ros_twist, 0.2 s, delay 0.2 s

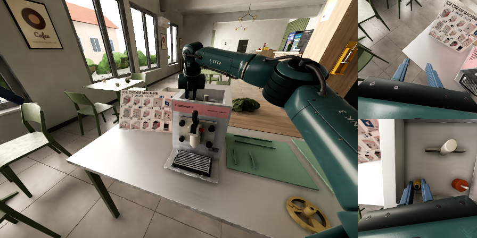R 638 -183 323, 25 -7 -96, -27 -96 0, 20. L 512 380 413, 64 0 -77, 0 -100 0, 45. Base. Camera 118 -19 532, 85 -18 -50, -20 -98 0

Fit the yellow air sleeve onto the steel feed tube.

right_twist: {linear: {x: 0.000, y: 0.000, z: -0.018}, angular: {x: 0.00, y: 0.00, z: 0.00}}
right_gripper: {position: 0.000}
left_twist: {linear: {x: 0.000, y: 0.000, z: 0.000}, angular: {x: 0.00, y: 0.00, z: 0.00}}
left_gripper: {position: 0.045}
cmd_vel: {linear: {x: 0.000, y: 0.000}, angular: {z: 0.00}}
